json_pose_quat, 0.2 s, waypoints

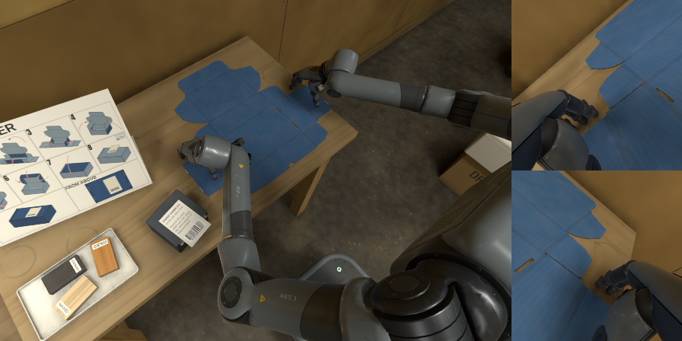R 669 -250 820, -7 0 -100, 100 3 -7, 96, tips 17 -13 122, 29 106 123, 6 110 124, -18 107 121. L 653 195 819, -7 0 -100, -100 -2 7, 96, tips 17 13 122, 29 -106 123, 6 -109 124, -18 -107 121. Base. Camera 199 406 1694, 34 -33 -88, -62 -78 5
{"right": {"position": [0.669, -0.250, 0.820], "rotation": [0.023, -0.696, -0.717, 0.024], "gripper": 0.096, "thumb": [0.017, -0.013, 0.122], "index": [0.029, 0.106, 0.123], "middle": [0.006, 0.110, 0.124], "ring": [-0.018, 0.107, 0.121]}, "left": {"position": [0.653, 0.195, 0.819], "rotation": [0.024, 0.715, -0.698, -0.025], "gripper": 0.096, "thumb": [0.017, 0.013, 0.122], "index": [0.029, -0.106, 0.123], "middle": [0.006, -0.109, 0.124], "ring": [-0.018, -0.107, 0.121]}, "base": [0.000, 0.000, 0.000]}

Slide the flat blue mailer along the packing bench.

{"right": {"position": [0.649, -0.250, 0.818], "rotation": [0.030, -0.696, -0.717, 0.030], "index": [0.029, 0.106, 0.124], "middle": [0.006, 0.107, 0.125]}, "left": {"position": [0.634, 0.195, 0.816], "rotation": [0.030, 0.715, -0.698, -0.028]}}
